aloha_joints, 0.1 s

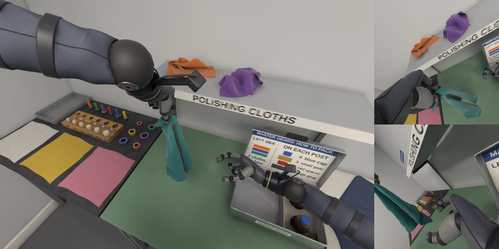R joints 11 57 -42 106 155 -23 -26, 452 -129 210, -10 98 -17, 99 10 0, 60, tips 15 9 125, 24 84 125, 6 84 125, -10 40 66, -21 39 59. L joints 138 28 -121 120 86 -57 83, 478 55 421, 0 0 -100, -99 17 0, 0, tips 15 -43 124, 25 -49 125, 5 -48 126, -10 -43 56, -22 -42 51. Torso joints 805. Head 0 43. Camera 133 0 722, 73 0 -68, 0 -100 0
[2.404, 0.484, -2.109, 2.095, 1.501, -0.998, 1.441, 0.00, 0.015, -0.043, 0.124, 0.025, -0.049, 0.125, 0.005, -0.048, 0.126, -0.010, -0.043, 0.056, -0.022, -0.042, 0.051, 0.188, 1.002, -0.734, 1.842, 2.712, -0.394, -0.450, 0.63, 0.015, 0.009, 0.125, 0.024, 0.084, 0.125, 0.006, 0.084, 0.125, -0.010, 0.040, 0.066, -0.021, 0.039, 0.059, 0.805, 0.000, 0.750]

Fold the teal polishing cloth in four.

[2.394, 0.511, -2.101, 2.100, 1.500, -0.971, 1.375, 0.00, 0.019, -0.070, 0.111, 0.019, -0.034, 0.118, 0.005, -0.035, 0.117, -0.010, -0.042, 0.056, -0.021, -0.042, 0.051, 0.189, 1.001, -0.735, 1.841, 2.712, -0.394, -0.449, 0.62, 0.015, 0.009, 0.125, 0.024, 0.084, 0.125, 0.006, 0.084, 0.125, -0.010, 0.040, 0.065, -0.021, 0.039, 0.059, 0.805, 0.000, 0.750]
